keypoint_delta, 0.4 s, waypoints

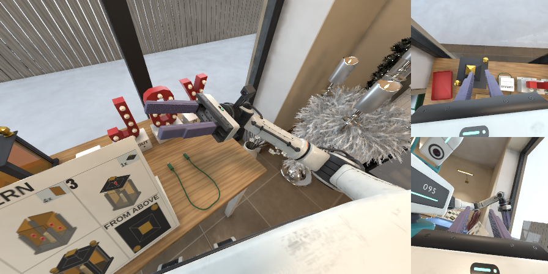R -84 161 188, -73 -40 -54, -54 -15 83, 56. L -571 176 208, -35 87 34, 69 -1 73, 34. Base. Head -17 48. Camera 487, 0 74 67, 100 0 0

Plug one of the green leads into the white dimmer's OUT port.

R381478487542528467505572434 L500500500497499500497498500 B500500500
